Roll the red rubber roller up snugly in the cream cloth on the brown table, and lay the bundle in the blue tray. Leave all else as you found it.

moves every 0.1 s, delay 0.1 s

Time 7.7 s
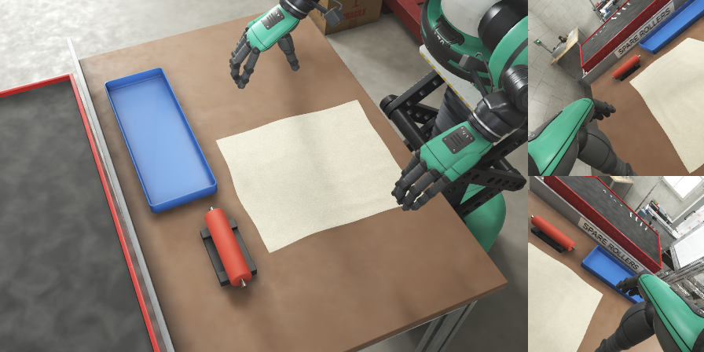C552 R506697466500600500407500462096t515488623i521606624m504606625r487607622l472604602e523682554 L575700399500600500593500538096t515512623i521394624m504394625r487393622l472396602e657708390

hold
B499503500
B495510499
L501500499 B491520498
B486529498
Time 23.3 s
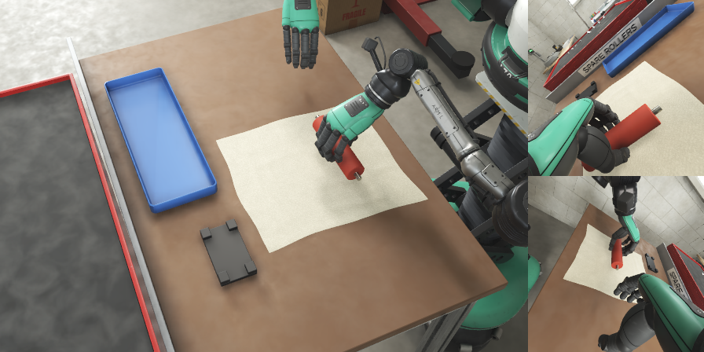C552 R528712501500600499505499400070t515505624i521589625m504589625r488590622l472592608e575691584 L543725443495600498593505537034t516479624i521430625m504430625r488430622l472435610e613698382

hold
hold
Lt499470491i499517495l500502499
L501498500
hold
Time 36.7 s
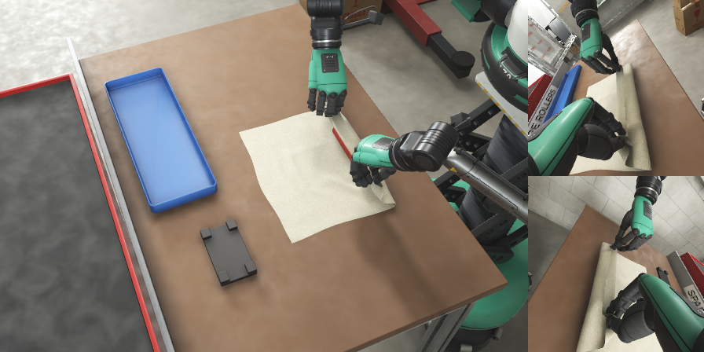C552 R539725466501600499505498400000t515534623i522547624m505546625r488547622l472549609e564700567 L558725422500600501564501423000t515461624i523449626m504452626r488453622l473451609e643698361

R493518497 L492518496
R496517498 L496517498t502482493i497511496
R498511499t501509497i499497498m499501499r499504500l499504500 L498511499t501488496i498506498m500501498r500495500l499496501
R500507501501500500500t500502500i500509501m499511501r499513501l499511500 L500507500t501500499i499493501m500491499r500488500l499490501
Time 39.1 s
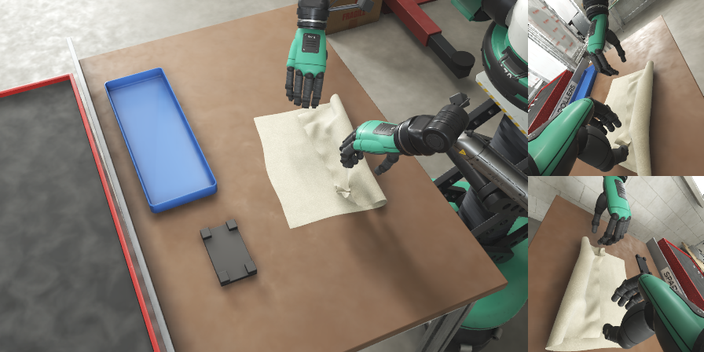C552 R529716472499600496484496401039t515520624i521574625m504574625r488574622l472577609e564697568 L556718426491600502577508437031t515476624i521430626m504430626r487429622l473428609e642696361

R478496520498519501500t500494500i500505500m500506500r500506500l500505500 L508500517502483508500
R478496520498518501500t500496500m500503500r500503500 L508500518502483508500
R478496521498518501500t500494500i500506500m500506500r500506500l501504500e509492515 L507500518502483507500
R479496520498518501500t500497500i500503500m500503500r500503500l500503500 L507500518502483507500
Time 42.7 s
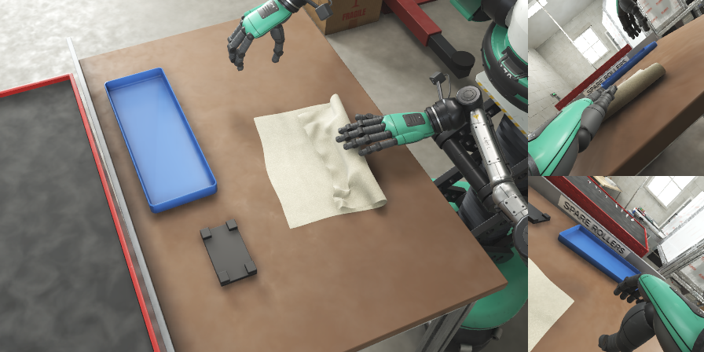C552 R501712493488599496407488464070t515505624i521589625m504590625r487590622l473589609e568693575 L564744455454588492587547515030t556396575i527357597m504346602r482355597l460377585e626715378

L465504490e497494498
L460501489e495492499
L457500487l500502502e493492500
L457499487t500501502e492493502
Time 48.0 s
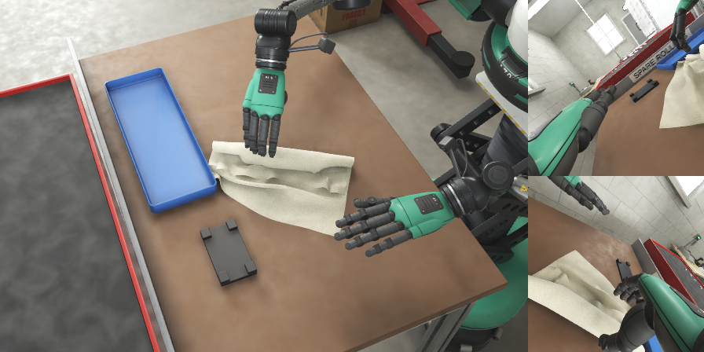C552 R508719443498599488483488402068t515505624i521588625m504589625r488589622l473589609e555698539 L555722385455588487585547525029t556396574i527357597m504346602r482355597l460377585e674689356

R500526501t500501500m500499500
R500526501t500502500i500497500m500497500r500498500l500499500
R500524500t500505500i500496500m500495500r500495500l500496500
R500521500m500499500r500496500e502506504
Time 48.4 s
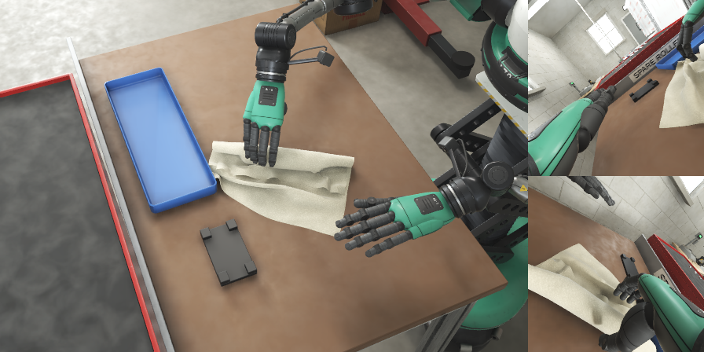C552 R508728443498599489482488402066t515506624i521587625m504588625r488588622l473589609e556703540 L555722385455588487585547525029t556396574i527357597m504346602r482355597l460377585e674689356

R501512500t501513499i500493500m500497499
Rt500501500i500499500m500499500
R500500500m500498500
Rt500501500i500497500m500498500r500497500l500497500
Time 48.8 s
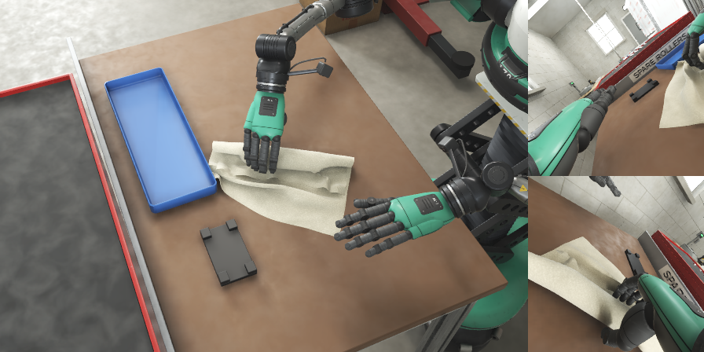C552 R508734443498599489482488402052t515515624i521581625m504584625r488584622l473586609e556704541 L555722385455588487585547525029t556396574i527357597m504346602r482355597l460377585e674689356

Rt500509500i500490500m500492500r500492500l500491500
Rt500512500i500488500m500488500r500488500l500488500
Rt500511500i500489500m500488500r500488500l500488500
Rt500503500i500495500m500493500r500494500l500495500
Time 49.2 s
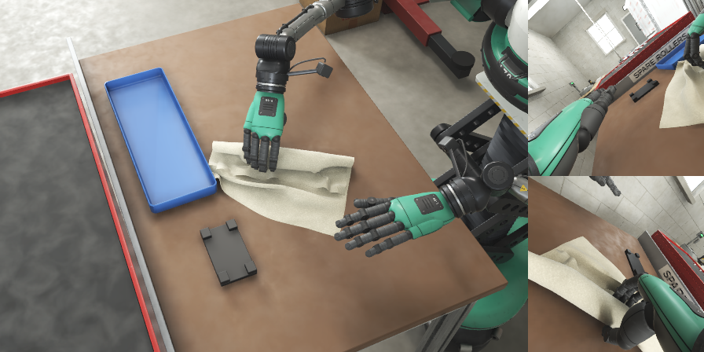C552 R508734443498599489482488402041t515519624i521574625m504577625r488577622l473577609e557704541 L555722385455588487585547525029t556396574i527357597m504346602r482355597l460377585e674689356

Rt500499500i500494500m500495500r500494500l500496500
Rt500502499i500498499m500499499r500493499l500496500
Rt500514497i500493498m501497499
Rt501526494i500488497m501495498
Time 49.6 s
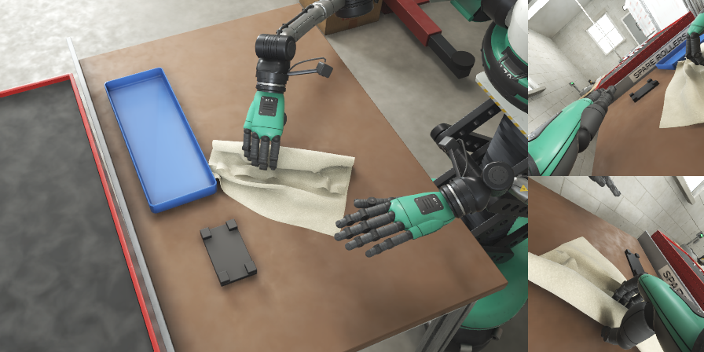C552 R508734443498599488482488402039t516516625i521570626m504570625r487570622l473570609e556704541 L555722385455588487585547525029t556396574i527357597m504346602r482355597l460377585e674689356

Rt502533491i499484496m500493498r501495499
R501500501
R503498501
R507497503l500499500
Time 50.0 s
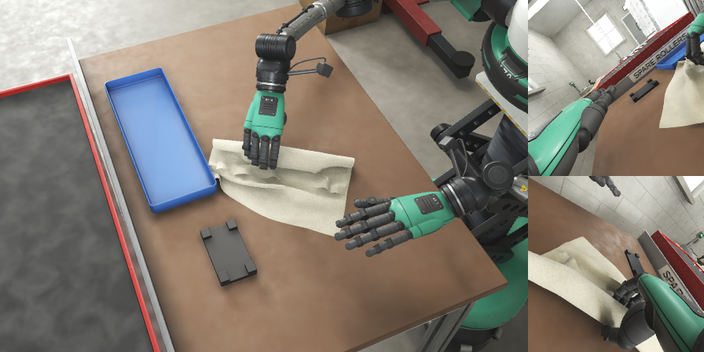C552 R508733443498599489482488402038t516517625i521571625m504571625r487570622l473567609e557704541 L555722385455588487585547525029t556396574i527357597m504346602r482355597l460377585e674689356

R515496505499501500500t501533491m501492498
R521495507499503501500m501491498l500499500
R527496507500505500500i500482496l500499500
R529496507500507500500i500481495
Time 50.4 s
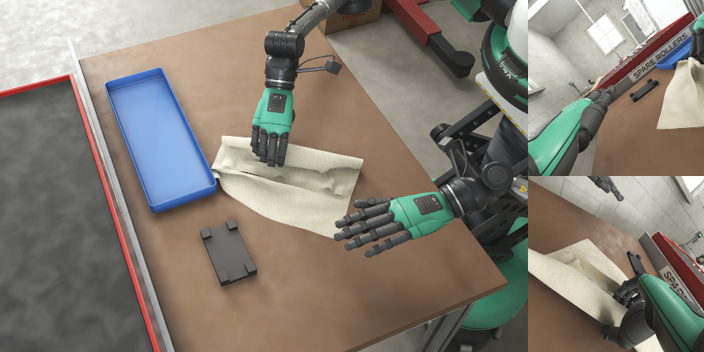C552 R514733445498599488481488403038t517518625i520571626m504571625r488569622l473567609e558705546 L555722385455588487585547525029t556396574i527357597m504346602r482355597l460377585e674689356

R530497507500509500500t501533490l500498500
R530497507500510500500t500533491
R528499505500513499500t500532491i500482495
R525499503500516499500
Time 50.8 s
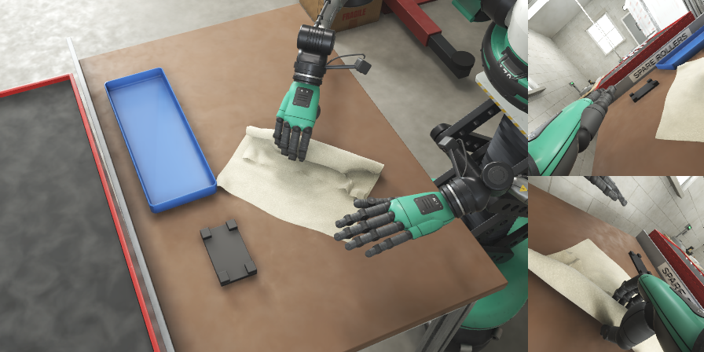C552 R526732448495599489469488406038t518518625i521571626m504570625r488569622l473565609e560706554 L555722385455588487585547525029t556396574i527357597m504346602r482355597l460377585e674689356

R520498500500517499500t500531492
R516498498500516499500i499483496r500496499
R513499497500516500500t500530493
R511499497500517500500e498500491
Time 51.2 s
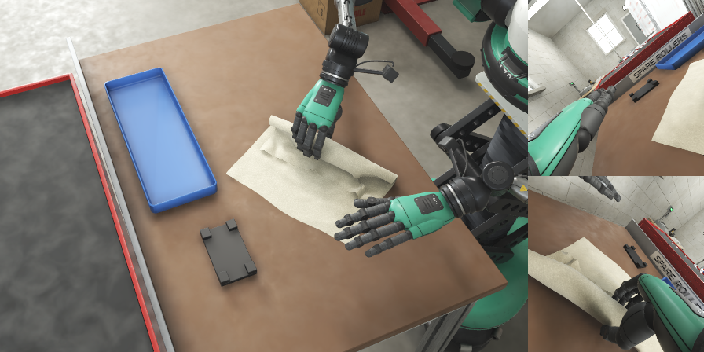C552 R534732448494599490448488415038t518517625i521571626m504570625r488568622l473565609e561707556 L555722385455588487585547525029t556396574i527357597m504346602r482355597l460377585e674689356

R511498497500517500500t500529493l500499500e497500489
R511498497500516500500t500528493i500484496e497501487
R511499497500516500500t499527493i500485496
R511498497500516500500t499526494m500493498r500497499
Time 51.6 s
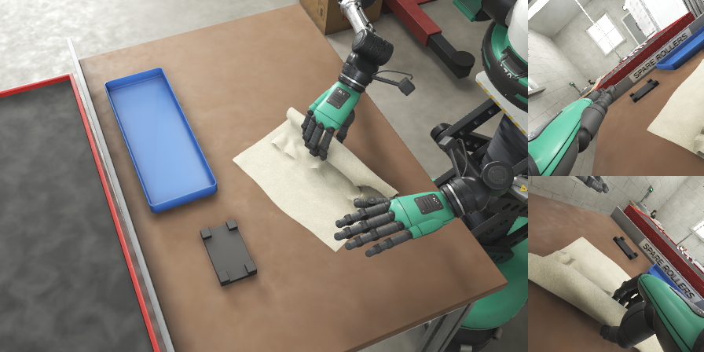C552 R539732447491599491430488430038t518517625i521571626m504570625r488568622l473565609e560707551 L555722385455588487585547525029t556396574i527357597m504346602r482355597l460377585e674689356

R512498497500516500500t499525494
R513498498500517500500
R517498500500515500500i500486496
R521499502500513500500
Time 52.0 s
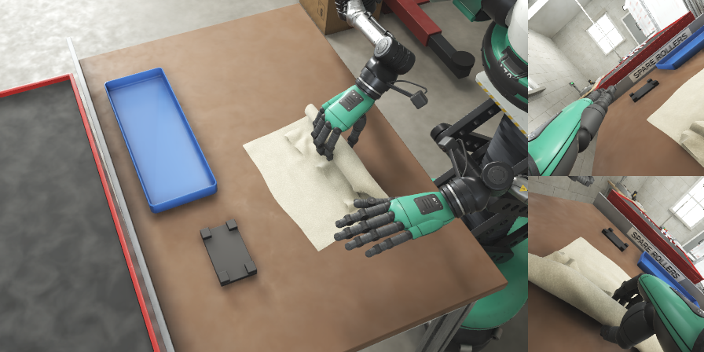C552 R543732446489599494415488448038t517517625i521571626m504570625r487568622l473564609e559709544 L555722385455588487585547525029t556396574i527357597m504346602r482355597l460377585e674689356

R522499503500511499500t500527494i500485496
R520499503500508499500t500528493m501492498
R512499502501504500500i499484496e499499493
R505499501501502500500e498497497
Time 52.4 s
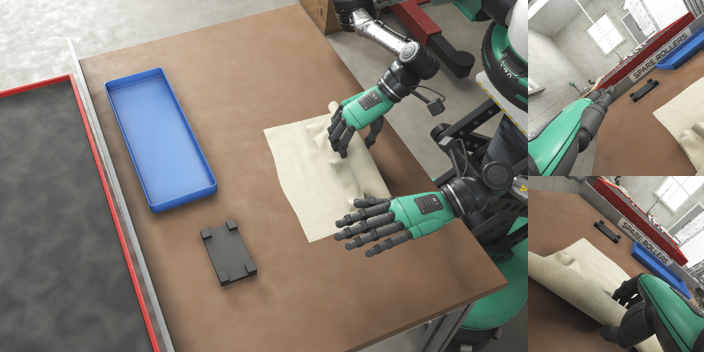C552 R551732447489599495408488463038t517517625i521571626m504570625r487568621l473564609e559712538 L555722385455588487585547525029t556396574i527357597m504346602r482355597l460377585e674689356

Rm500492498
hold
Ri500484496
Rt500527494
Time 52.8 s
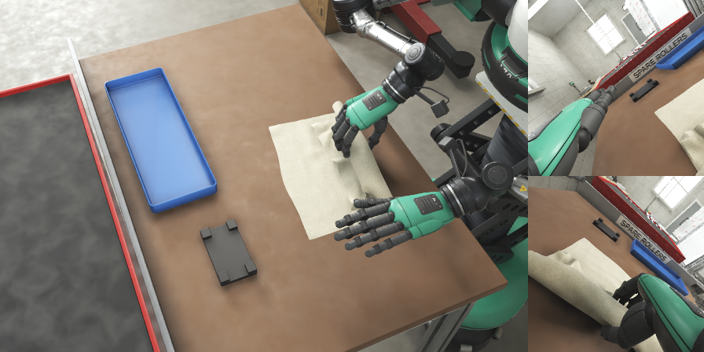C552 R553732447489599496407488465038t517517625i521572626m504570626r487567621l473564609e559711537 L555722385455588487585547525029t556396574i527357597m504346602r482355597l460377585e674689356

hold
Rm500492498
Rt500526494
Ri499485496
Rm500493498
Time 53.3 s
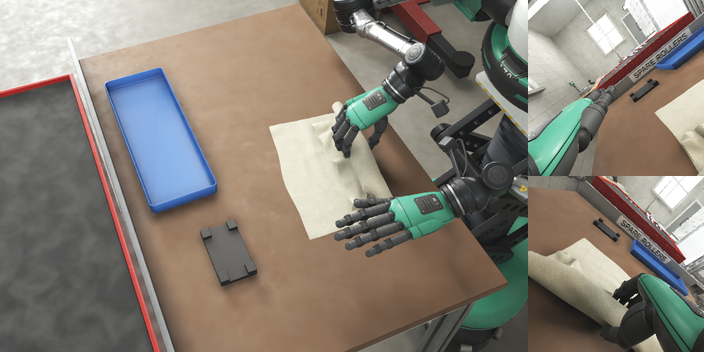C552 R553732447489599496407488464039t517517625i521572626m504570626r487567621l473564609e559711537 L555722385455588487585547525029t556396574i527357597m504346602r482355597l460377585e674689356

hold
hold
hold
hold
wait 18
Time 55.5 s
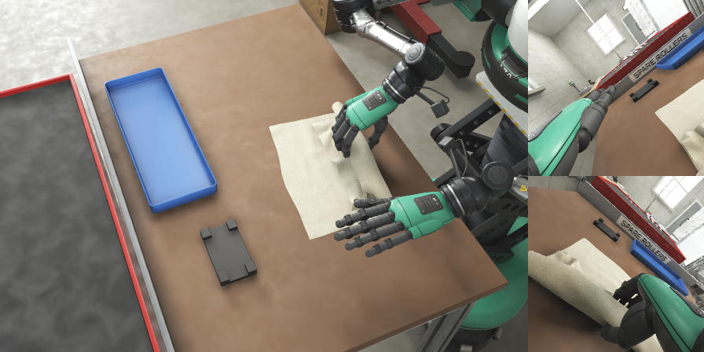C552 R553732447489599496407488464039t517517625i521572626m503570626r487567621l473564609e559711537 L555722385455588487585547525029t556396574i527357597m504346602r482355597l460377585e674689356

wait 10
R501500501500497500500
R501502501500494500500
R501503500499493500500
R500503500500493500500
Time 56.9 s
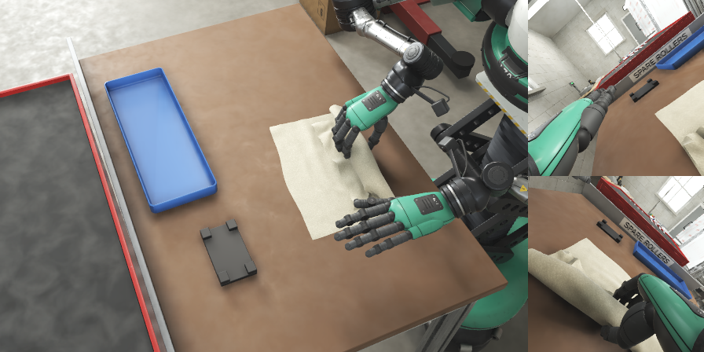C552 R553733447489599495409488459039t517517625i521572626m503570626r487567621l473564609e559711538 L555722385455588487585547525029t556396574i527357597m504346602r482355597l460377585e674689356

R500503500500495500500t499518497i500491498m501498499r500503500l499505501
Rt498504499i501502499m501507499r500511501l500512501
Rt498494499i501510499m501512499r500512501l500516500
Rt498491499i500511499m500512499r500512500l501513499
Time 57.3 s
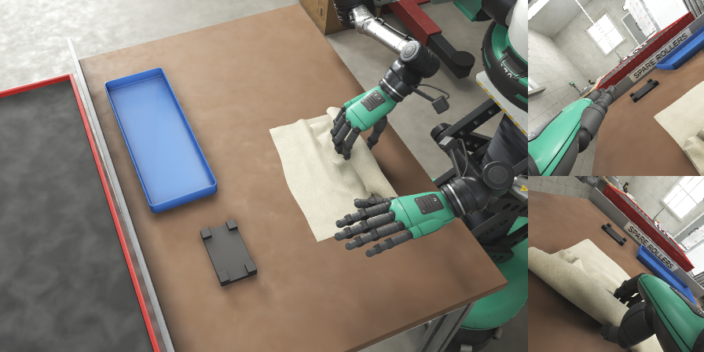C552 R553733447489599494412488455040t516519625i521574626m504574625r487573622l472573610e559711541 L555722385455588487585547525029t556396574i527357597m504346602r482355597l460377585e674689356

Rm500508500r500508499l500510499
Rt500496500i500503500m500503500
Rr500502500
Rl500501500
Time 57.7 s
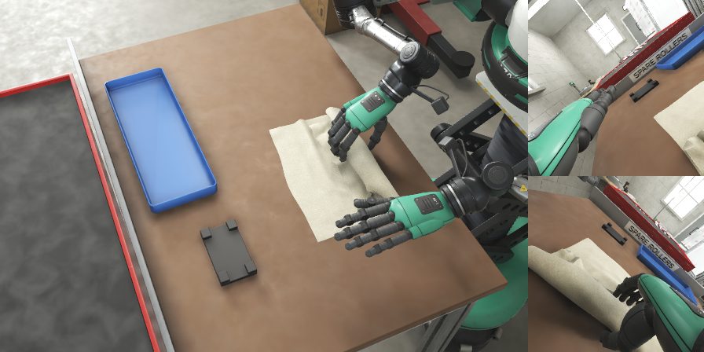C552 R553734447489599494412488454059t515510624i521584625m504584625r487583621l473585609e559711541 L555722385455588487585547525029t556396574i527357597m504346602r482355597l460377585e674689356

hold
hold
R501489500t500499500i500501500m500501500r500501500l500501500
R500477501t500498500i500502500m500502500r500503500l500502500
R498468502
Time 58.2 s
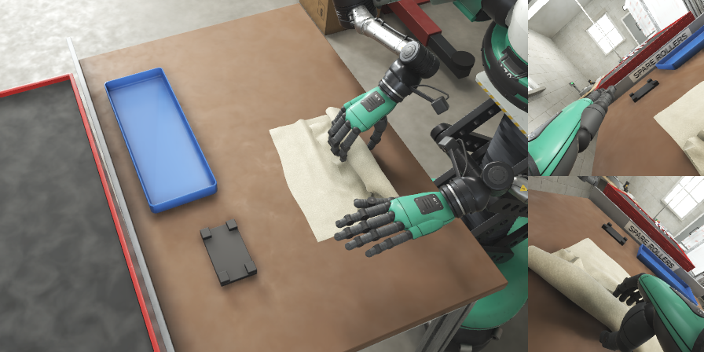C552 R553732447489599494412488455059t515510624i521584625m504584625r487584622l473586609e559711540 L555722385455588487585547525029t556396574i527357597m504346602r482355597l460377585e674689356

R494467505t500498500i500502500m500502500l500502500 L500500501
R484473514501501500500r500501500 L502500507501500499500
R474482523501502500500t500498500i500502500m500502500r500501500l500501500e499488524 L504500516501500498500
R467490529500502500500t500499500e503492533 L507500532502500497500
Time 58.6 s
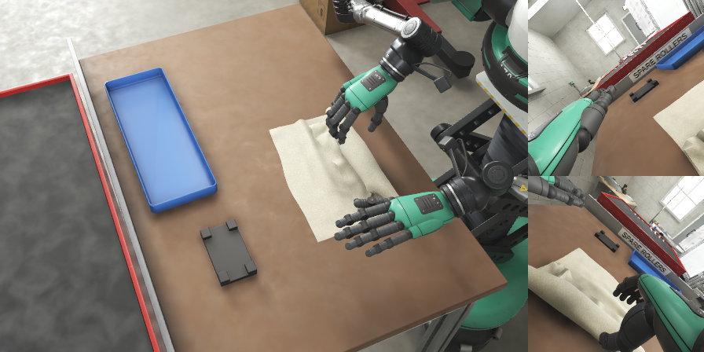C552 R550720449489599495412488455063t515508624i521586625m504586625r487587622l473589609e557706540 L556722386455589487585546525029t555396574i527357597m504346602r482355597l460377585e673689356

R465493531499502500500t500499500r500501500l500501500e506493536 L510502546503499495500e476502499
R464495531500502500500 L512502552504500494500
R464495531500502500500t500499500i500501500r500501500 L511501552504500494500
R464496531500502500500 L508502551504500493500
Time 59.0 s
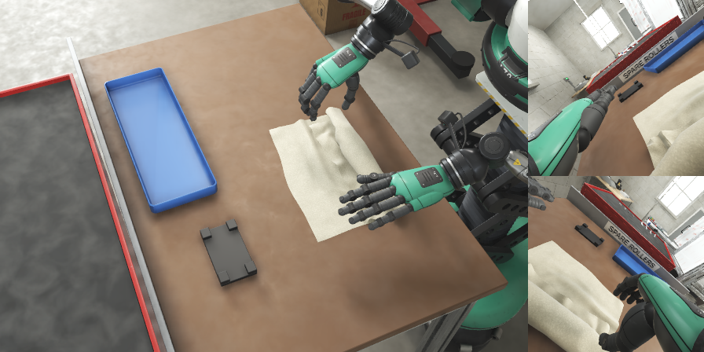C552 R536716462489599495410488457066t515506624i521587625m504587625r487588622l473589609e559703554 L560723403461591490587540527029t555396574i527357597m504346602r482355597l460377585e665690356

R464496531500503500500t500499500m500501500r500501500l500502499 L504503550504500493500
R464495531 L504502549504500494500e451506512
R464495531500502500500t500499500i500501500r500501500 L507502550504500494500e451505516
R465495531500502500500l499503499 L511503551504500494500e451506520
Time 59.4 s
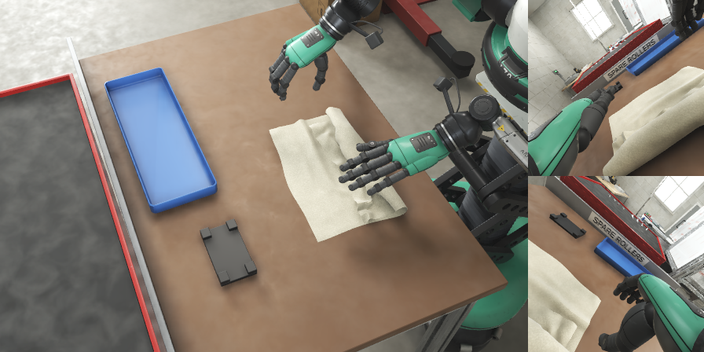C552 R521715475489599495409488460067t515506624i521588625m504588625r487588622l473588609e563701565 L563724423469595496590531530029t555396574i527357597m504346602r482355597l460377585e646694360

R465495531500502500500t500499500m500501500r500501500 L514505551504500494500e452508525
R468496528500502500500 L515511546503500496500
R473496524500502501500 L514516539501500497500
R481497517 L510520530
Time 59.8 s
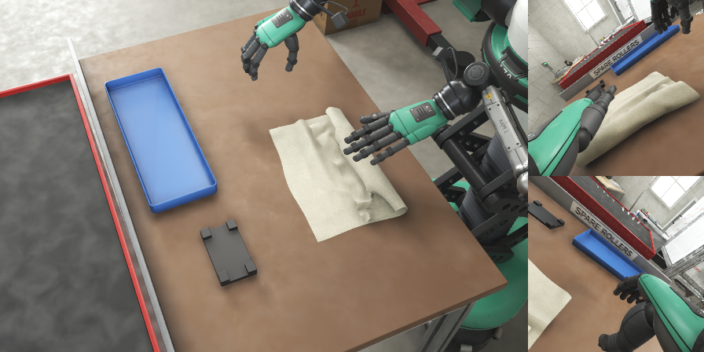C552 R507713488490599495408489462069t515505624i521589625m504589625r487589622l473589609e567698572 L569727444476597500592523531029t556396574i527357597m504346602r482355597l460377585e627697369

R488497510500501501500 L506519523
R495499504 L503512513
hold
hold
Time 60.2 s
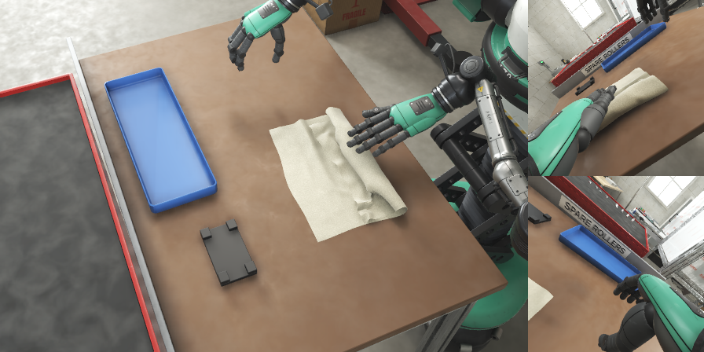C552 R501712493489599496408488464069t515505624i521589625m504589625r487589622l473589609e568698574 L572734454478597500592521532029t556396574i527357597m504346602r482355597l460377585e619702377

hold
hold
L500500500
L500504499
